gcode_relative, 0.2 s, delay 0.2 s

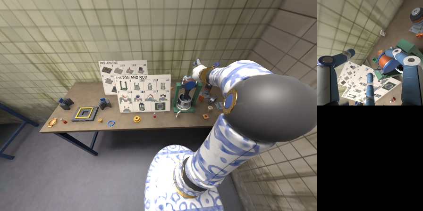R 588 -129 361, 87 -2 -49, -49 2 -87, 82, tips 0 -49 147, 43 25 146, -43 25 147. Base. Camera 16 145 752, 63 -5 -77, -8 -100 0

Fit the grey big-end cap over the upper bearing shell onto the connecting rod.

G91 G1 X0.1 Y-20.4 Z-1.3 A0.6 B1.5 C-2.0 S70.8
M100 (thumb) 0.0 7.6 -0.2
M100 (index) -7.5 -5.2 0.0
M100 (middle) 6.7 -3.7 0.0
